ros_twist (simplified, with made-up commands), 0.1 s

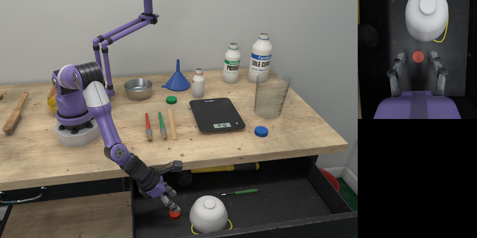R 404 10 817, 38 41 -83, 73 -68 0, 51. Camera 767 -465 1513, -49 67 -55, 81 59 0

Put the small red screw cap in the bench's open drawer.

twist: {linear: {x: -0.024, y: 0.002, z: 0.218}, angular: {x: 0.00, y: 0.00, z: 0.00}}
gripper: {position: 0.051}
